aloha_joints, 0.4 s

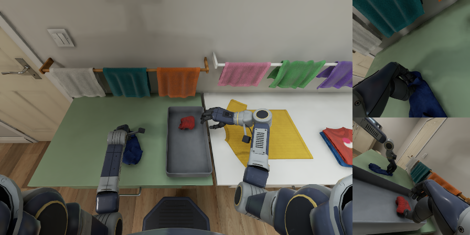R joints 22 18 -2 77 66 -91 -85, 486 -155 953, 17 44 -88, 33 82 47, 37, tips 15 21 124, 21 73 125, 4 73 125, -13 73 122, -28 76 109. L joints 12 2 -6 83 -12 -49 21, 483 268 816, 1 0 -100, -93 -36 -1, 2, tips 16 -41 122, 21 -57 125, 4 -58 124, -12 -56 122, -28 -58 110. Torso joints 709. Base. Head 0 55. Camera 104 -1 1559, 57 0 -82, 0 -100 0
[0.208, 0.031, -0.104, 1.451, -0.207, -0.853, 0.358, 0.02, 0.016, -0.041, 0.122, 0.021, -0.057, 0.125, 0.004, -0.058, 0.124, -0.012, -0.056, 0.122, -0.028, -0.058, 0.110, 0.391, 0.313, -0.032, 1.343, 1.144, -1.592, -1.486, 0.38, 0.015, 0.021, 0.124, 0.021, 0.073, 0.125, 0.004, 0.073, 0.125, -0.013, 0.073, 0.122, -0.028, 0.076, 0.109, 0.709, 0.000, 0.000, 0.000, 0.000, 0.961]

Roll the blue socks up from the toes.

[0.208, 0.031, -0.104, 1.446, -0.205, -0.857, 0.356, 0.00, 0.018, -0.061, 0.113, 0.020, -0.042, 0.120, 0.005, -0.051, 0.122, -0.013, -0.052, 0.122, -0.027, -0.053, 0.110, 0.391, 0.315, -0.032, 1.342, 1.144, -1.592, -1.485, 0.39, 0.015, 0.021, 0.124, 0.021, 0.072, 0.125, 0.004, 0.073, 0.125, -0.013, 0.073, 0.122, -0.028, 0.075, 0.109, 0.709, 0.000, 0.000, 0.000, 0.000, 0.961]
